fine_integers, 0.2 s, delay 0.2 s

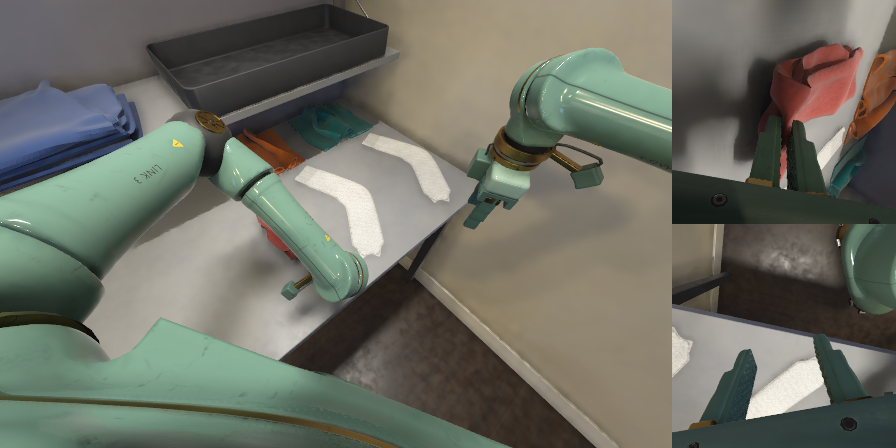R 478 -137 215, 0 0 -100, -99 13 0, 50. L 399 177 46, 50 55 -67, 46 49 74, 7. Base. Head 17 54. Camera 137 22 561, 55 17 -81, 30 -95 0
47799,-13656,21465,-20725,23606,53,5003,39947,17721,4632,9604,24535,10854,707,0,0,0,3018,9500

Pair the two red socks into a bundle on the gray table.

47797,-13661,21458,-20723,23603,60,5003,38463,16122,3273,9577,24380,11150,625,-21,9,-1,3009,9498
